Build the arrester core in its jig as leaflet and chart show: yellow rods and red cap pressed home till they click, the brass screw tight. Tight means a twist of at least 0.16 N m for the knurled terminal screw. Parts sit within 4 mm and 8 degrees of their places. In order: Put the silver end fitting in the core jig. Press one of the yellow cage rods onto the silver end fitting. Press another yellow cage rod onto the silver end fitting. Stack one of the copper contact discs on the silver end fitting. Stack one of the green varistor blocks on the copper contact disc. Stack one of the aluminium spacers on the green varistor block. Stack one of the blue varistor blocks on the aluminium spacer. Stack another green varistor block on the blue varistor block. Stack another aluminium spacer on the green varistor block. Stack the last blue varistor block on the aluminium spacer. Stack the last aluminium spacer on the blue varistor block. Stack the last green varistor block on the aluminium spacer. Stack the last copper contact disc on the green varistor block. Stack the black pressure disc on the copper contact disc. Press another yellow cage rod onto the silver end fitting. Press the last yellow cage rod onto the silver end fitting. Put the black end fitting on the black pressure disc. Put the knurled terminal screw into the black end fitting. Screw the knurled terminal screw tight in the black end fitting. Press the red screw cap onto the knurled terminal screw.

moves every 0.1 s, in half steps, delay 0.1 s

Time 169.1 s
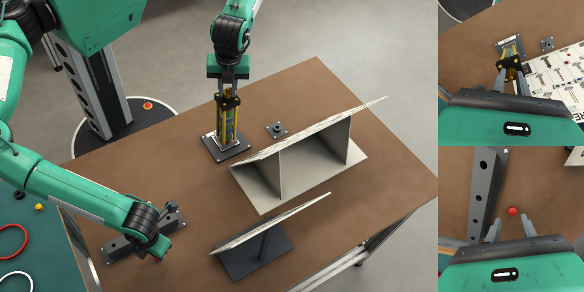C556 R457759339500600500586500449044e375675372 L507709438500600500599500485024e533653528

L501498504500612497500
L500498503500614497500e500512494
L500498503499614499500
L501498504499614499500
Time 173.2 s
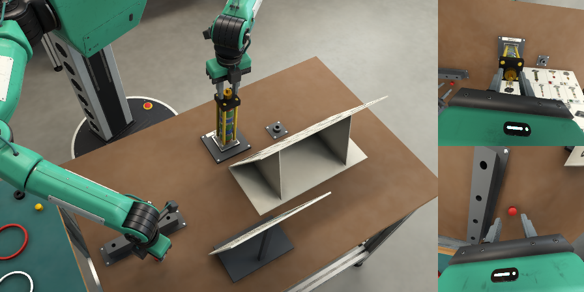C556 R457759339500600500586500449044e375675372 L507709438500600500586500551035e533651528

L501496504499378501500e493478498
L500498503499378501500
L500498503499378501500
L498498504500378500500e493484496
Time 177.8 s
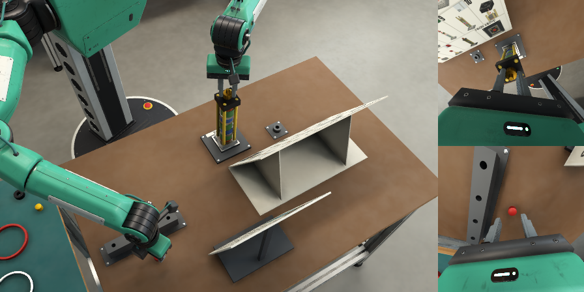C556 R457759339500600500586500449044e375675372 L507710438500600500400500506025e535663527

L501498504499500499510
L500498503500500500500
hold
L497498503500492500500
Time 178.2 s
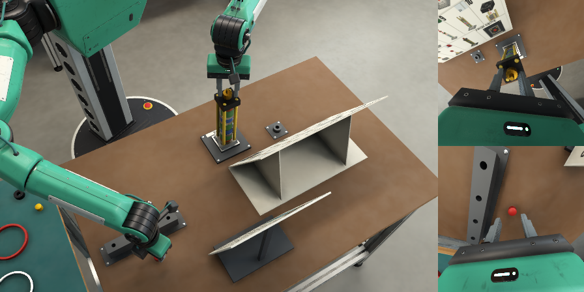C556 R457759339500600500586500449044e375675372 L507709438500600500400500506035e535663527

L498498504500452500500
L500498503500408500500e499496499
L500498503500384500500
L500498503500378500500e497490497
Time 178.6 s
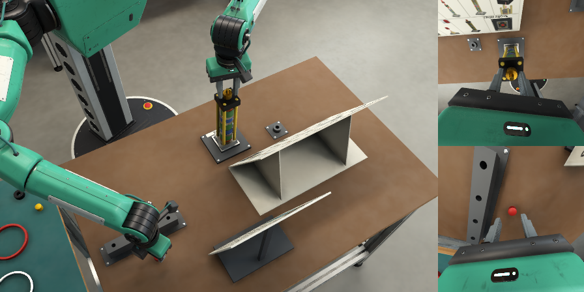C556 R457759339500600500586500449044e375675372 L507709438500600500407500463035e535662527

L500500503500378500500
L500498503499378501500e499488501
L498498504499378501500
L498496504500378500500
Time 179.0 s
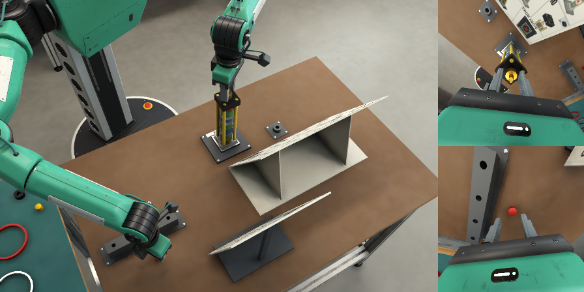C556 R457759339500600500586500449044e374675372 L507710438500600500469500405035e534660527

L500500503500378500500e497490497
L500498503500378500500
L500498503500378500500e496486496
L498498504500378500500
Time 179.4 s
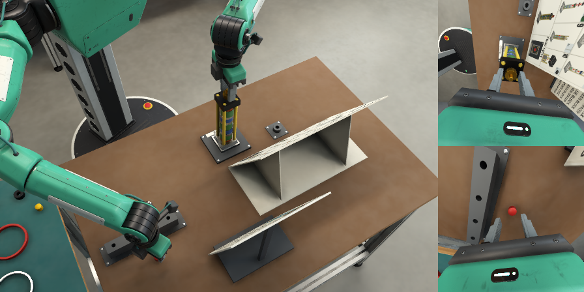C556 R457759339500600500586500449044e374675372 L507709438500600500554500416035e534658528

L500498503500380500500e497488500
L500498503499380501500
L500498503499378501500e496486498
L498498504500378500500
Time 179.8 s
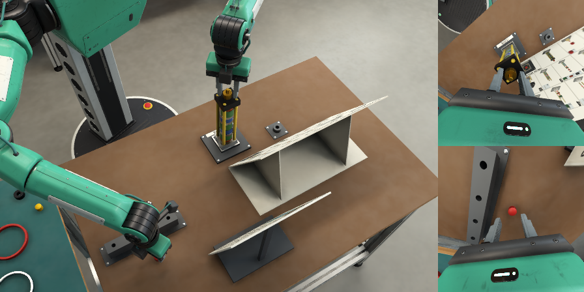C556 R457759339500600500586500449044e375675372 L507710438500600500599500487035e534655528

L498498504500378500500e494482497
L499498501499378501500
L499496501499378501500
L500498503500378500500e494484497
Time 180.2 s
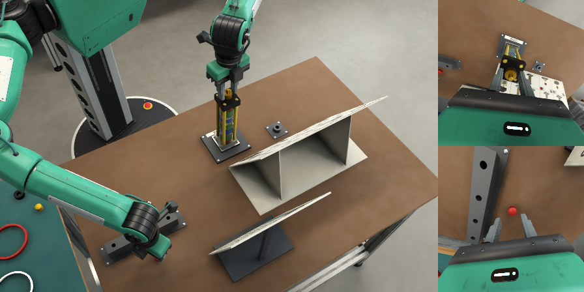C556 R457759339500600500586500449044e374675372 L507709438500600500573500569035e533651528

L500498503500378500500
L500498503499378501500e493480498
L498500504499378501500
L500498503500378500500e492478497
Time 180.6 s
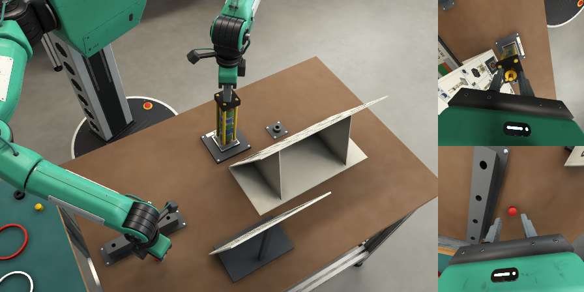C556 R457759339500600500586500449044e375675372 L507710438500600500493500600035e532647528

L500498503500378500500
L500498503500386500473e492480497
L498498504499428501500
hold
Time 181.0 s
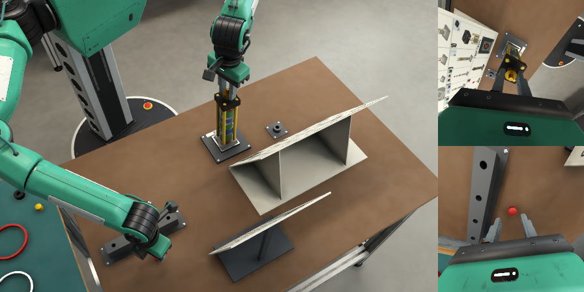C556 R457759339500600500586500449044e375675372 L507710438500600501422500563025e530642528

L500498503499496499500
hold
L500498503500500500500
hold
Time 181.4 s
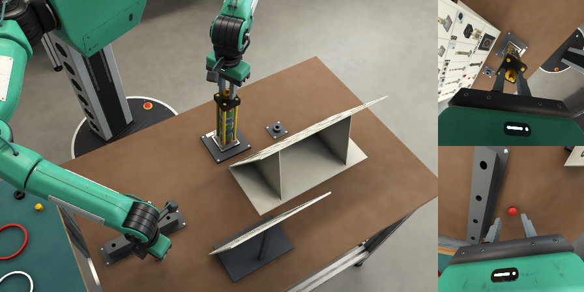C556 R457759339500600500586500449044e375675372 L507710438500600500419500559025e530641528

hold
L500498503499546499500
L500498503499590499500e506520497
L501498504500612500500
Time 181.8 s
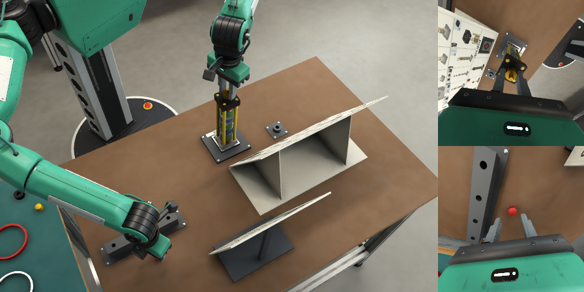C556 R457759339500600500586500449044e375675372 L507710438500600500433500575025e530642528

L501498504500612500500
L500498503500612500500e506522497
L500498503500614500500
L500498503499614499500
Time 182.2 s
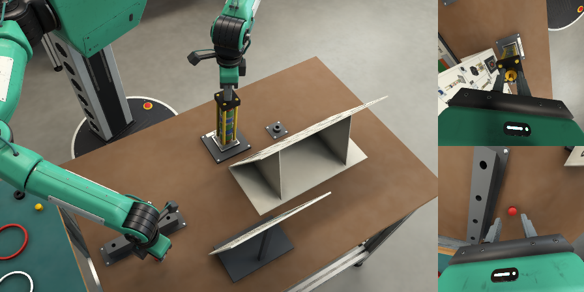C556 R457759339500600500586500449044e374675372 L507710438500600500509500600025e532647528

L501498504499612499500e504520496
L501498504501612499500
L500498503501614499500
L500498503500614500500e503520494
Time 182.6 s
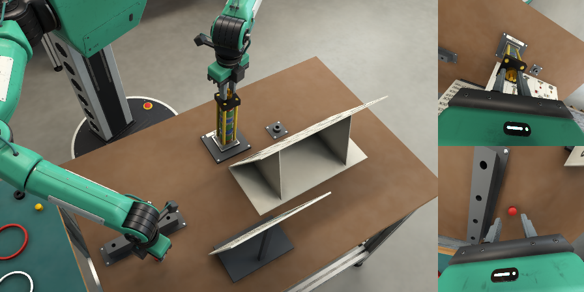C556 R457759339500600500586500449044e374675372 L507710438500600500578500562025e533651528

L501498504500614500500
L500498503499614499500e502514496
L498498504499612499500
L501498504501612499500
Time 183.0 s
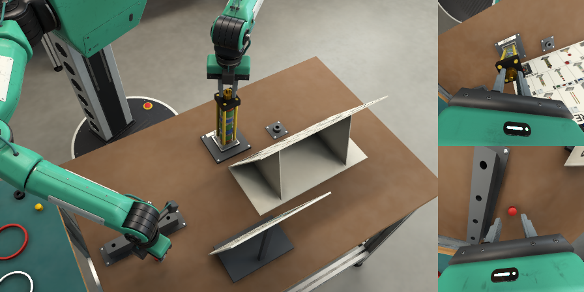C556 R457759339500600500586500449044e375675372 L507710438500600500599500485025e534654528

L501498504501614499500e500514494
L500498503500614500500
L500498503499614499500
L501498504499612499500e500510494
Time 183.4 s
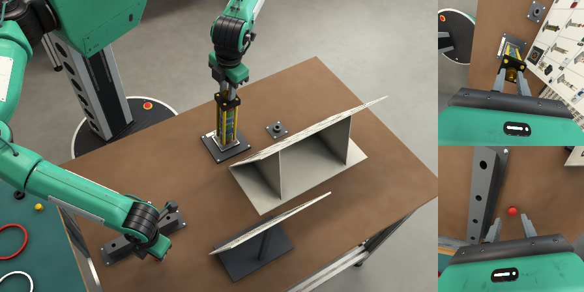C556 R457759339500600500586500449044e374675372 L507710438499600500556500417025e534657528

L501498504499612499500
L501498504500614497500
L500498503500612497500e499512493
L500498503501614499500
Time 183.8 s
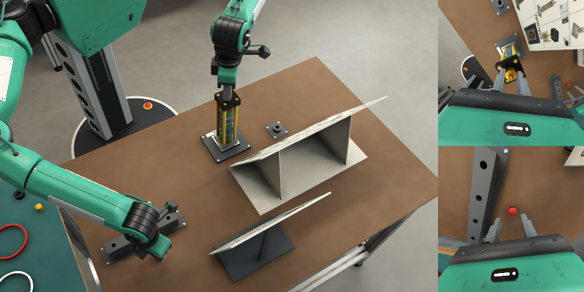C556 R457759339500600500586500449044e375675372 L507710438500600500479500402025e535660528

L501498504500612500500e500508497
L501498504499614499500
L501498504499612499500
L500498503500614497500e499512493
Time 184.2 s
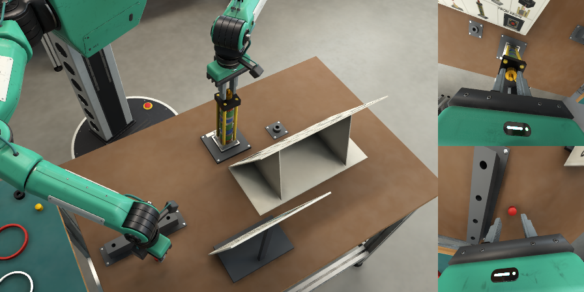C556 R457759339500600500586500449044e375675372 L507710438500600500414500449025e535662528

L500498503501606499500
L501498504500568500500
hold
hold
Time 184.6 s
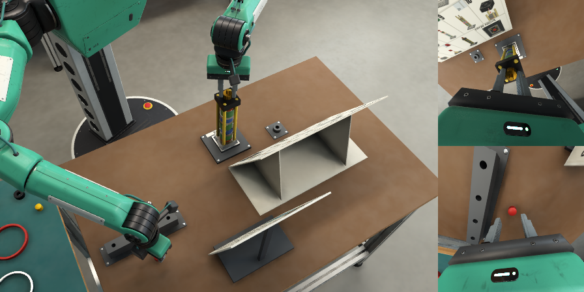C556 R457759339500600500586500449044e375675372 L507710438499600500400499507025e535664527

hold
L500496503500500497514
L500496503500500497510
hold
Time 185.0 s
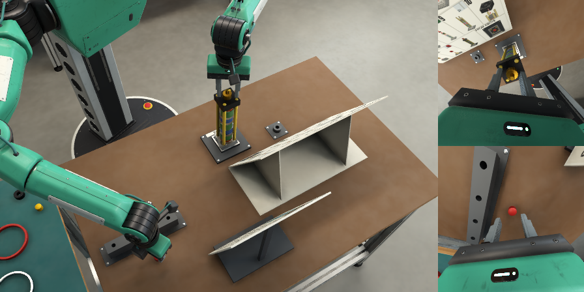C556 R457759339500600500586500449044e375675372 L507710438500600500400500507039e535664527

hold
L500500503500474500500e499496499
L500500503499428501500
L498498504499392501500e499492499
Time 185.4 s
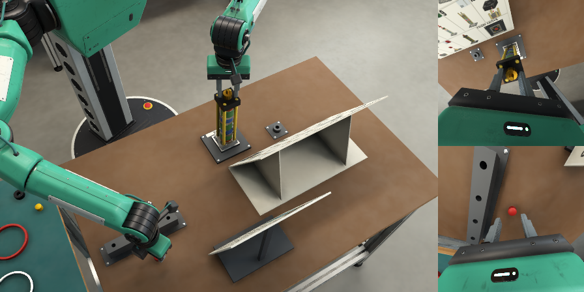C556 R457759339500600500586500449044e375675372 L507710438500600500400500494035e535663527

L498496504500380500500
L500496503500378500500e497490497
L500500503500376500500
L500498503499378501500e497490497
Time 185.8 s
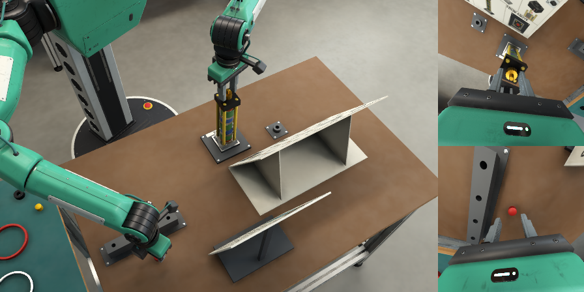C556 R457759339500600500586500449044e375675372 L507710438500600500440500420035e535661527

L500498503499380501500
L500496503500378500500e497490497
L498498504500378500500
L499498501500378500500e496486496
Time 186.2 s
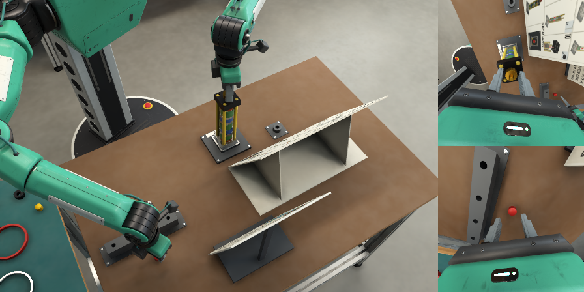C556 R457759339500600500586500449044e374675372 L507710438500600500523500403035e534659528

L500500503499378501500
L500498503499378501500e497486500
L498498504500380500500
L500496503500378500500e495486494
